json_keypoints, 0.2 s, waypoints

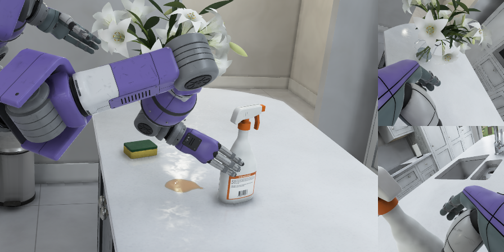R 503 -385 138, 77 -28 -57, -34 -94 0, 85, tips 15 -3 124, 21 97 125, 4 97 125, -12 97 122. L 407 -7 394, 33 -84 -43, -83 -48 30, 96, tips 15 12 123, 21 -106 124, 4 -106 125, -13 -107 122. Camera -601 -916 660, 81 48 -34, 53 -85 8
{"right": {"points": [410.9, -351.6, 206.7, 521.3, -336.0, 137.8, 485.0, -434.9, 137.8], "thumb": [15.3, -3.1, 124.3], "index": [21.0, 97.3, 125.4], "middle": [4.1, 97.1, 125.3], "ring": [-12.4, 97.4, 121.6]}, "left": {"points": [367.4, 93.6, 445.6, 359.4, -34.9, 411.2, 455.3, 20.7, 376.9], "thumb": [15.0, 12.0, 123.1], "index": [21.1, -105.6, 124.2], "middle": [4.0, -106.2, 125.3], "ring": [-12.6, -106.9, 121.5]}}

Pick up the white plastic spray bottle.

{"right": {"points": [443.1, -362.6, 185.6, 552.0, -351.1, 116.9, 519.0, -441.3, 116.8], "thumb": [15.3, 2.9, 124.3], "index": [21.0, 92.3, 125.4], "middle": [4.1, 92.1, 125.3], "ring": [-12.4, 92.4, 121.6]}}
